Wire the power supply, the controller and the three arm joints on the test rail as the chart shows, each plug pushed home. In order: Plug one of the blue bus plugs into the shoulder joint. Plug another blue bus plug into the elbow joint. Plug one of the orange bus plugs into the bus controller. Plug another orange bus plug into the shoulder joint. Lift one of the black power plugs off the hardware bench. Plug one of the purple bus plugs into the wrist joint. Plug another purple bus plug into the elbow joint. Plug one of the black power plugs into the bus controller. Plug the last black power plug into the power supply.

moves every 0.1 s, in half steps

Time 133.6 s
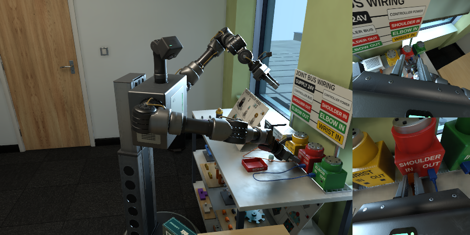C523 R653692556584554510512500401016e556625506 L621598574569562463453500412033e568548659

hold
R509498501
R504498498
R499498498
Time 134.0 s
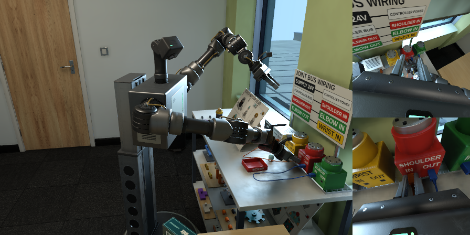C523 R653692556584554510512500401016e556625506 L622598574569562463453500412033e568548659

R496498500
R496498500
hold
R496498500
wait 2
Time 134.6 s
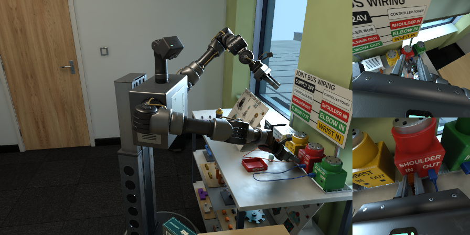C523 R653692556584553510512500401016e556625505 L622598574569563463453500412033e568548660

R497498499500500500517 L497516497499504498500
R496496500 L494536496498510496500e513520516
R482484499 L491560493497518497500e523540527
R465470495 L491576493497522497500e530558535
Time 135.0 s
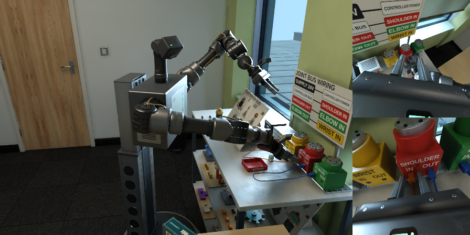C523 R650690556584553510512500401033e556624504 L621606573567561457445500416033e571551662

R448452481 L492584492496524495500e533570536
R440440467 L492578491496524495500
R438432446 L491562493497520497500
R439430433499500503500 L491540495498512496500
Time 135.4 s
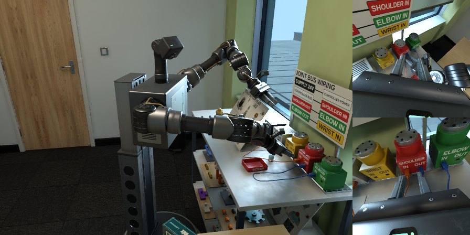C523 R638678548584553510512500401033e556615489 L619621572561558446434500425033e577565669

R442430425e478440407 L495520498499506498500
R444430424e469438413
R443430422501500502500e465442413
R441430423e460442417 L500500500
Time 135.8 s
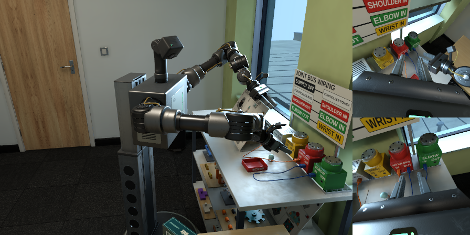C523 R627664533584554510512500401033e551603470 L619623571561557445433500426033e578568670

R441430423499498503500
R441430423
R441432423500500504500
R444432424
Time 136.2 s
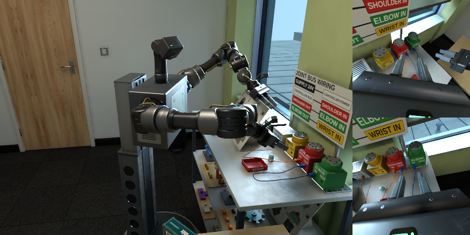C523 R615649518583555511513500401033e540591454 L619623571560557445433500426033e578568670

R443430422
R442430425499500503500e424444434
R442430425e419446437
R441432423499500503500e411452438
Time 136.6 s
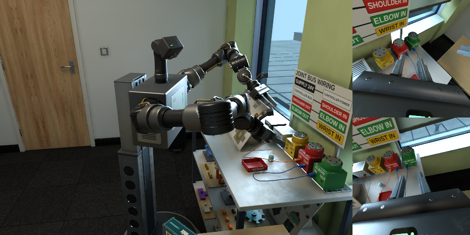C523 R603635502582556511513500401033e525581440 L619622571560557445433500426033e578568670

R444434426
R449438431499500503500
R459450446
R471466462
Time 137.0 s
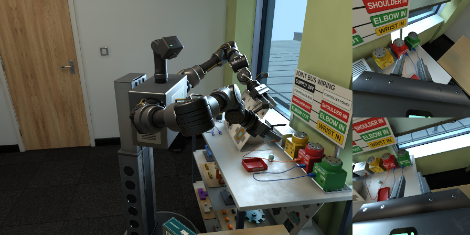C523 R594624490582557511513500401033e508575430 L619622571561557445433500426033e578568670

R485484480501500502500
hold
hold
hold
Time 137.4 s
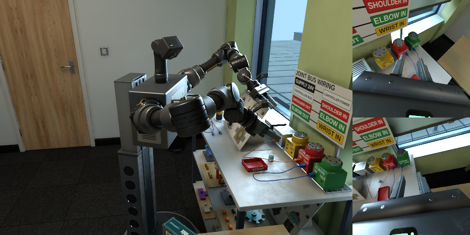C523 R593623488581557511513500401033e505575428 L619623571561557445433500426033e578568670

hold
B500500498
B500500492
B500500484
B500500475
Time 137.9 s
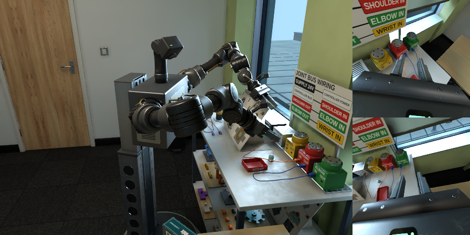C523 R591623485582557509511500401033e502575427 L619623568559557443431500428033e580568668

R498500496 L498500496 B500500466
B500500458
R497498497 L498500496 B500500451
B500500444
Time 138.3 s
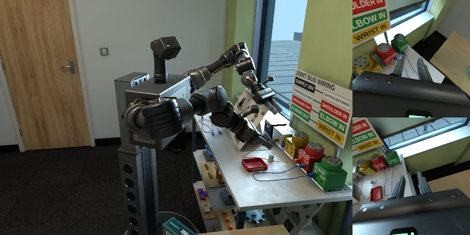C523 R579623470582557499498500400033e483575424 L617623549552557437423500437033e591568652

B500500438
L499498498 B500500433
R497500499 B500500429
B500500425
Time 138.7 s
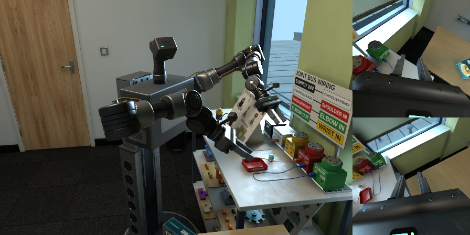C523 R555623449580557482478500402033e452575423 L609623518538557427411500454033e604568625

B500500422
L498500501 B500500419
B500500419
L498500501500502500500 B500500418
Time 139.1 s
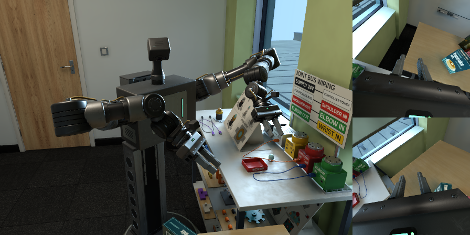C523 R523623431573557463455500410033e416575431 L591623485519558420403500476033e612568590

B500500419
B500500422
B500500424
B500500428
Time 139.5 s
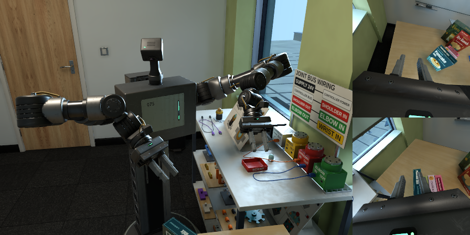C523 R487623422563557447435500424033e383575447 L566623458499558418400500501033e612568555

R500500500 B500500433
B500500439
B500500443
B500500451
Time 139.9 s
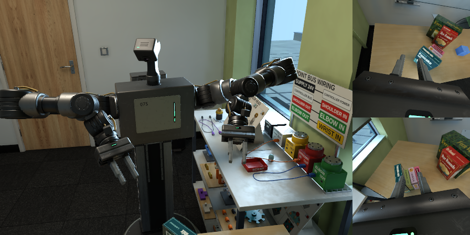C523 R457623420551557436422500438033e360575465 L542623441483558420402500520033e606568527

L503500501 B500500458
R503500501 B500500465
L503500501 B500500474
R504500500 B500500483
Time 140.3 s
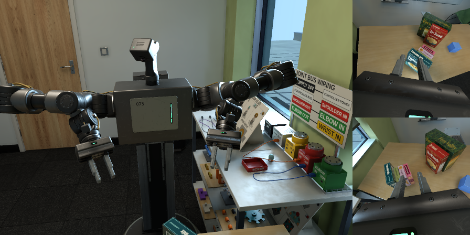C523 R440623422544557431415500447033e349575477 L527623433475558422405500531033e600568512

R504498500 L505498502500498500500 B500500491
hold
L503500501
hold
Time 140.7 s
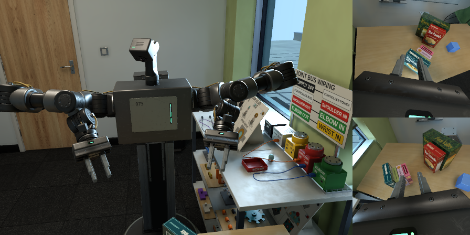C523 R439623423543557430415500448033e348575479 L526622432474558422405500532033e599568510

hold
hold
B497500500
B489500500
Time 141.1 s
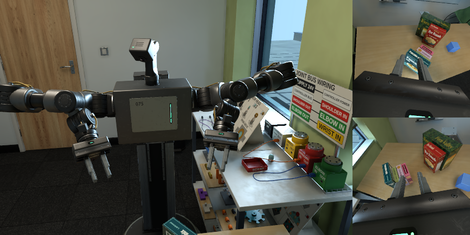C523 R439623423543557430415500448033e348575479 L525623433474558423405500532033e599568510

B479500501
B469500502
B459500503
B450500503
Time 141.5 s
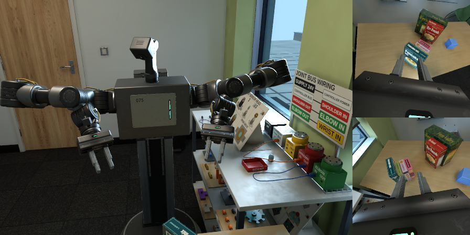C523 R438623438543557430415500447033e347575491 L525623448475558422405500531033e598568524

B444500504
B439500504
B436500505
B434500505
